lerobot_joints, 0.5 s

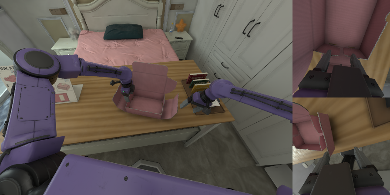R joints 112 55 56 109 -49 -66 58, 481 -176 145, 1 35 -94, 2 -94 -35, 80. L joints 116 30 37 90 -46 -63 -35, 543 214 89, 2 0 -100, -100 5 -2, 63. Torso joints 804. Base. Head 10 53. Camera 119 13 681, 59 11 -80, 18 -98 0
{"right_j1.pos": 112.0, "right_j2.pos": 55.0, "right_j3.pos": 55.8, "right_j4.pos": 108.7, "right_j5.pos": -49.3, "right_j6.pos": -65.5, "right_j7.pos": 58.4, "right_grip.pos": 85, "left_j1.pos": 116.0, "left_j2.pos": 29.9, "left_j3.pos": 37.0, "left_j4.pos": 90.5, "left_j5.pos": -46.1, "left_j6.pos": -62.5, "left_j7.pos": -34.9, "left_grip.pos": 67, "t1.pos": 804.0, "forward.pos": 0.0, "left.pos": 0.0, "turn_left.pos": 0.0, "pan.pos": 10.5, "tilt.pos": 53.4}

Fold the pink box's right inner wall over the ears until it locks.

{"right_j1.pos": 102.4, "right_j2.pos": 58.1, "right_j3.pos": 56.6, "right_j4.pos": 105.6, "right_j5.pos": -50.7, "right_j6.pos": -56.3, "right_j7.pos": 50.1, "right_grip.pos": 85, "left_j1.pos": 114.5, "left_j2.pos": 29.5, "left_j3.pos": 37.3, "left_j4.pos": 88.8, "left_j5.pos": -45.5, "left_j6.pos": -62.8, "left_j7.pos": -35.9, "left_grip.pos": 68, "t1.pos": 803.3, "forward.pos": 0.0, "left.pos": 0.0, "turn_left.pos": 0.0, "pan.pos": 10.6, "tilt.pos": 53.4}
